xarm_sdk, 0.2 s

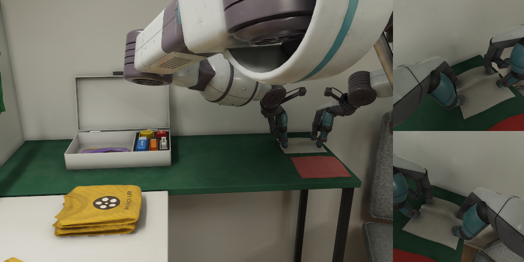R 597 -435 21, 8 26 -96, 91 -41 -3, 19, tips 22 31 153, 22 88 155, 9 54 92. L 648 -321 22, -15 -24 -96, -91 41 4, 19, tips 22 -32 153, 23 -87 155, 8 -54 93. Base. Camera -345 500 519, 84 -41 -35, -44 -90 -1
right.set_servo_cartesian([597.1, -435.3, 21.2, -178.0, -15.8, 65.1])
right.set_gripper_position(139)
right.move_thumb(21.6, 31.4, 153.1)
right.move_index(22.1, 88.2, 154.7)
right.move_middle(8.9, 54.1, 92.5)
left.set_servo_cartesian([648.2, -320.9, 21.6, 177.3, -16.2, -113.5])
left.set_gripper_position(134)
left.move_thumb(21.5, -31.6, 153.1)
left.move_index(22.5, -87.2, 154.9)
left.move_middle(8.3, -54.3, 93.0)
base.move(0.0, 0.0, 0.0)

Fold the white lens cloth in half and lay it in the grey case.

right.set_servo_cartesian([593.6, -434.1, 19.2, -177.6, -15.7, 65.0])
right.set_gripper_position(99)
right.move_thumb(21.6, 35.3, 153.1)
right.move_index(23.1, 83.2, 154.7)
right.move_middle(8.9, 54.1, 92.6)
left.set_servo_cartesian([644.8, -319.7, 19.6, 177.1, -16.2, -113.4])
left.set_gripper_position(92)
left.move_thumb(21.5, -35.6, 153.1)
left.move_index(23.5, -81.2, 154.9)
left.move_middle(8.2, -55.0, 93.0)
base.move(0.1, 0.0, 0.0)
